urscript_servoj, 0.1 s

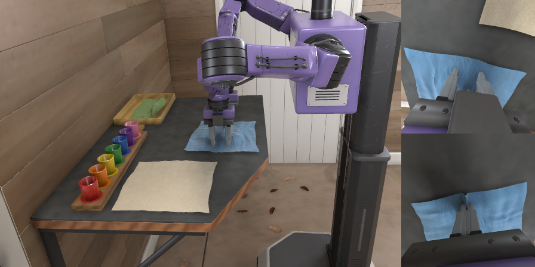R joints 122 19 46 123 -62 -57 12, 359 -66 13, 0 0 -100, -100 0 0, 2. L joints 109 40 58 128 67 78 -27, 359 112 23, 0 0 -100, 100 0 0, 40. Torso joints 750. Base. Camera 214 1135 540, 18 -89 -42, -98 -16 -8
servoj([2.1308, 0.3328, 0.8095, 2.1514, -1.0790, -0.9962, 0.2153]) # right
rq_move(249) # right
servoj([1.8943, 0.6980, 1.0205, 2.2404, 1.1706, 1.3683, -0.4759]) # left
rq_move(146) # left
set_torso([0.750])
set_base([0.000, 0.000, 0.0000])

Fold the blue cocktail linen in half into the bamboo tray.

servoj([2.1246, 0.3307, 0.8050, 2.1480, -1.0844, -0.9937, 0.2142]) # right
rq_move(247) # right
servoj([1.8719, 0.6860, 1.0094, 2.2287, 1.1527, 1.3498, -0.4613]) # left
set_base([0.000, 0.000, -0.0003])
